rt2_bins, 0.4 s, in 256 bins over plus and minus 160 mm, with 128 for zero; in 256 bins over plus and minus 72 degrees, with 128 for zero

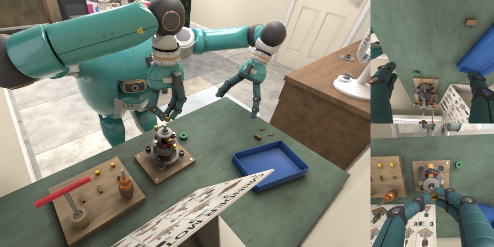R 477 -53 190, 0 1 -100, -12 99 1, 6, tips 0 -11 146, 12 12 147, -12 13 147. L 470 225 131, 5 -42 -91, 99 11 1, 126, tips 0 75 145, 12 -74 147, -12 -74 147. Base. Camera 854 -263 526, -62 45 -65, 54 84 7

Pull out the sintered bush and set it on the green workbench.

0 150 165 90 128 128 128 255 128 129 128 128 128 128 128 128 128 128 128 128 128 128 128 0 128 128 128 128 128 128 128 128 128 128 128 128
